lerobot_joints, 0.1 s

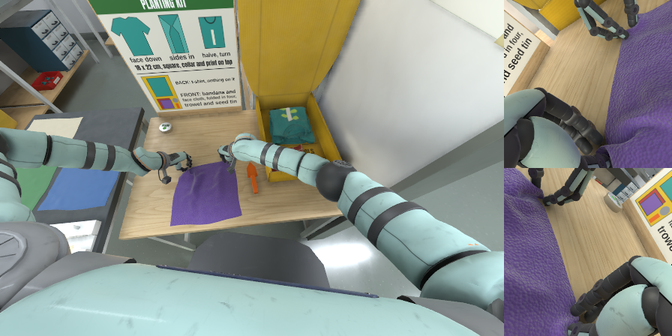R joints 63 -1 -73 50 60 -40 23, 482 167 793, 3 4 -100, 56 83 5, 9, tips 11 28 104, 18 47 107, 2 53 106. L joints 63 75 -109 101 -12 -16 112, 432 328 793, 4 -3 -100, -90 43 -5, 11, tips 13 -28 104, 18 -51 106, 3 -52 105. Torso joints 299. Base. Head 7 55. Camera 98 10 1411, 50 6 -86, 12 -99 -1
{"right_j1.pos": 62.9, "right_j2.pos": -0.5, "right_j3.pos": -73.4, "right_j4.pos": 50.2, "right_j5.pos": 60.2, "right_j6.pos": -40.3, "right_j7.pos": 23.3, "right_grip.pos": 11, "right_thumb_x.pos": 11.4, "right_thumb_y.pos": 28.3, "right_thumb_z.pos": 104.1, "right_index_x.pos": 17.9, "right_index_y.pos": 47.4, "right_index_z.pos": 106.8, "right_middle_x.pos": 2.2, "right_middle_y.pos": 52.7, "right_middle_z.pos": 105.5, "left_j1.pos": 63.2, "left_j2.pos": 74.5, "left_j3.pos": -109.1, "left_j4.pos": 101.0, "left_j5.pos": -11.9, "left_j6.pos": -16.2, "left_j7.pos": 111.6, "left_grip.pos": 14, "left_thumb_x.pos": 13.0, "left_thumb_y.pos": -28.2, "left_thumb_z.pos": 103.8, "left_index_x.pos": 17.8, "left_index_y.pos": -51.4, "left_index_z.pos": 105.8, "left_middle_x.pos": 3.3, "left_middle_y.pos": -52.0, "left_middle_z.pos": 104.9, "t1.pos": 298.7, "forward.pos": 0.0, "left.pos": 0.0, "turn_left.pos": 0.0, "pan.pos": 6.7, "tilt.pos": 55.4}

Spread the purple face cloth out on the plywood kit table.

{"right_j1.pos": 62.2, "right_j2.pos": 0.6, "right_j3.pos": -73.5, "right_j4.pos": 51.3, "right_j5.pos": 58.8, "right_j6.pos": -38.0, "right_j7.pos": 23.2, "right_grip.pos": 50, "right_thumb_x.pos": 13.4, "right_thumb_y.pos": 10.3, "right_thumb_z.pos": 104.1, "right_index_x.pos": 16.9, "right_index_y.pos": 68.4, "right_index_z.pos": 104.8, "right_middle_x.pos": 3.2, "right_middle_y.pos": 63.7, "right_middle_z.pos": 105.5, "left_j1.pos": 58.1, "left_j2.pos": 75.4, "left_j3.pos": -103.2, "left_j4.pos": 100.1, "left_j5.pos": -16.6, "left_j6.pos": -15.4, "left_j7.pos": 112.7, "left_grip.pos": 50, "left_thumb_x.pos": 13.0, "left_thumb_y.pos": -10.2, "left_thumb_z.pos": 103.8, "left_index_x.pos": 17.9, "left_index_y.pos": -64.0, "left_index_z.pos": 104.8, "left_middle_x.pos": 3.5, "left_middle_y.pos": -64.5, "left_middle_z.pos": 104.8, "t1.pos": 298.6, "forward.pos": -0.1, "left.pos": 0.1, "turn_left.pos": 0.0, "pan.pos": 6.7, "tilt.pos": 55.4}
